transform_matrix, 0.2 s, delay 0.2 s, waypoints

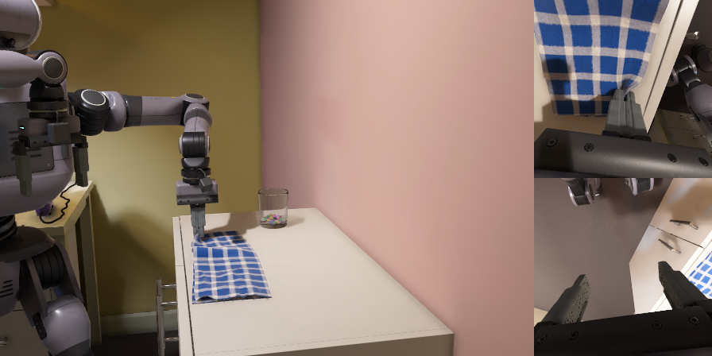R 340 23 1004, 0 0 -100, 0 100 0, 94. L 306 376 827, 0 1 -100, -57 -82 -1, 3. Camera 1301 -401 1207, -69 70 -20, 72 70 -1
right matrix: -1.000 -0.001 0.000 0.340 -0.001 1.000 0.001 0.023 0.000 0.001 -1.000 1.004; gripper: 0.094
left matrix: 0.820 -0.572 0.003 0.306 -0.572 -0.820 0.006 0.376 -0.001 -0.006 -1.000 0.827; gripper: 0.003

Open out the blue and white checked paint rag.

right matrix: -1.000 -0.001 0.000 0.341 -0.001 1.000 0.001 0.023 0.000 0.001 -1.000 1.004
left matrix: 0.820 -0.572 0.003 0.297 -0.572 -0.820 0.006 0.370 -0.001 -0.006 -1.000 0.818; gripper: 0.045
